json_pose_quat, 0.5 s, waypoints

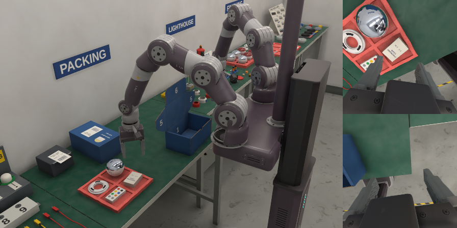R 364 -366 164, 1 -1 -100, 2 -100 1, 94. L 441 278 146, 0 1 -100, -70 -72 -1, 68. Base. Camera -308 1108 911, 49 -73 -47, -84 -54 -3
{"right": {"position": [0.364, -0.366, 0.164], "rotation": [0.003, 1.000, 0.010, 0.004], "gripper": 0.094}, "left": {"position": [0.441, 0.278, 0.146], "rotation": [0.004, -0.926, 0.377, -0.001], "gripper": 0.068}, "base": [0.000, 0.000, 0.000]}

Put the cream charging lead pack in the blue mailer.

{"left": {"position": [0.439, 0.292, 0.115], "rotation": [0.005, -0.773, 0.634, 0.001]}}
